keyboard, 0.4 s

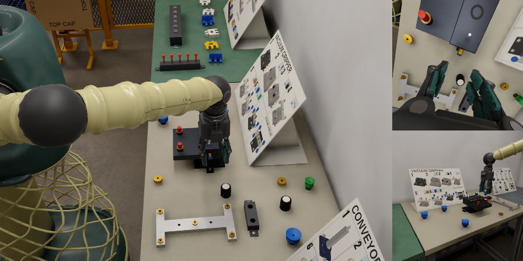R 27 895 935, 0 100 1, 99 0 12, 52. Camera 1017, -2 65 76, 100 3 0

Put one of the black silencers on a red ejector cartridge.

> d28 f41 s40 q20
